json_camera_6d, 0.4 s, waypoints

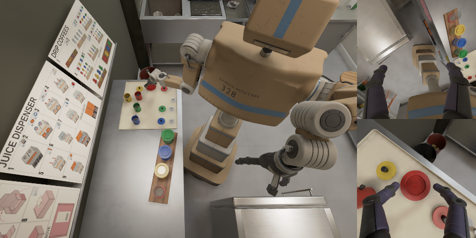R -223 -285 1370, -30 5 95, 80 -53 28, 74, tips 0 -46 146, 0 45 147. L 270 176 558, 0 46 89, -88 -42 22, 126, tips 0 75 146, 0 -74 147. Base. Camera 1134, 0 -46 -89
{"right": {"position": [-0.223, -0.285, 1.370], "rotation": [-0.519, -0.846, -0.118, 0.801, -0.530, 0.278], "gripper": 0.074, "thumb": [0.000, -0.046, 0.146], "index": [0.000, 0.045, 0.147]}, "left": {"position": [0.270, 0.176, 0.558], "rotation": [-0.469, 0.783, -0.408, -0.883, -0.415, 0.219], "gripper": 0.126, "thumb": [0.000, 0.075, 0.146], "index": [0.000, -0.074, 0.147]}, "base": [0.000, 0.000, 0.000]}

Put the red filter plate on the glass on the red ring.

{"right": {"position": [-0.224, -0.274, 1.394], "rotation": [-0.517, -0.847, -0.119, 0.802, -0.529, 0.277], "gripper": 0.074, "thumb": [0.000, -0.046, 0.146], "index": [0.000, 0.045, 0.147]}, "left": {"position": [0.270, 0.176, 0.558], "rotation": [-0.469, 0.783, -0.409, -0.883, -0.416, 0.218], "gripper": 0.126, "thumb": [0.000, 0.075, 0.146], "index": [0.000, -0.074, 0.147]}, "base": [0.000, 0.000, 0.000]}
